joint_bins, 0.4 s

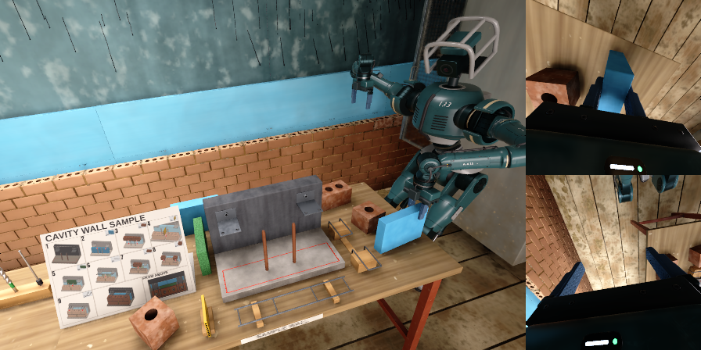R joints 137 67 -98 123 -55 108 -119, 301 -267 1100, 1 1 -100, 0 100 1, 110. L joints 103 61 -112 101 94 -78 42, 460 324 864, 1 0 -100, -6 100 0, 36. Torso joints 326. Base. Camera 1225 931 1555, -25 -82 -51, -94 33 -7

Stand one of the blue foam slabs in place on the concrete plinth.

128 128 128 128 128 128 128 255 152 136 147 121 144 87 87 73 128 128 128 128
